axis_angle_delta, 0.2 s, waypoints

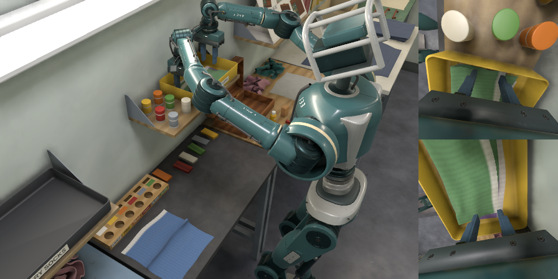R 577 -138 1207, 0 -1 -100, 100 -1 0, 40. L 568 52 1166, 0 0 -100, 100 0 0, 49. Base. Camera -142 1046 1958, 40 -65 -65, -85 -52 0

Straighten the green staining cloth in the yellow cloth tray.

right position: 0.0 0.0 0.1
left position: 0.0 0.0 -0.9; rotation: -0.95 -0.18 -0.25 0.2
base: 0.0 0.0 0.0
